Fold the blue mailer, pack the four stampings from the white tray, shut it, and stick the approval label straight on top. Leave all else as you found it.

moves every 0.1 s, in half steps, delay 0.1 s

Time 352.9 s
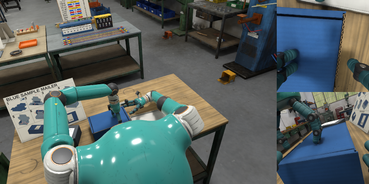C537 R466712485418500442444526579126t500427646i512572647m488571647e528678453 L455709459500600501540501408077t500547645i512453646m488453646e400629412

R551494526502512499500t500512500i500488500m500488500e581526493 L498468501i500512500m500512500
R552486519504512500500t500509500i500489500m500489500e594528488 L495466498500502500500t500489500i500512500m500512500
R550480513506512500500t500506500i500489500m500489500 L493466498502504499500t500489500i500511500m500512500
R549478511507512497500t500505500i500489500m500488500 L491468499500504500500t500497500i500502500m500503500
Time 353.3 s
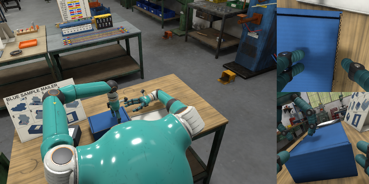C537 R475710489414502448450525583102t500440646i512559647m488558647e542682452 L455704458500600500539500408055t500536645i512465646m488464646e399626412

R549474509512508498500t500505500i500489500m500489500 L486470497500506500500t500498500i500502500m500502500
R546464502539498491500t500507500i500489500m500488500 L457462493506522500500t500498500i500502500m500502500
R541456491570490482500t500508500i500488500m500488500 L424456486513538499500t500490498i500507499m500507499
R533454481583484477500t500509500i500488500m500488500 L407460480515546499500t500499500i500501500m500501500e411474436
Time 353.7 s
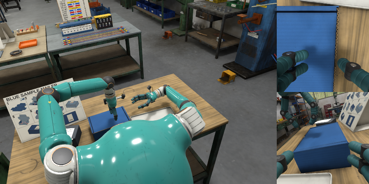C537 R485704491412513454455513588083t500446646i512546647m488545647e560682449 L450696458500600503531503405044t500531645i512470646m488469646e393622408

R526460477585480476500t500509500i500488500m500488500 L402470478516550498500t500493498i500505499m500505499e410482427
R522462479583474477500t500509500i500488500m500488500 L399476477516552498500t500502501i500500501m500500501e408492417
R518466480581470476500t500508500i500495500m500495500 L399480472516552498500e414502409
R513466482578466474500t500511500i500495500m500495500 L399482466518550497500e418504397
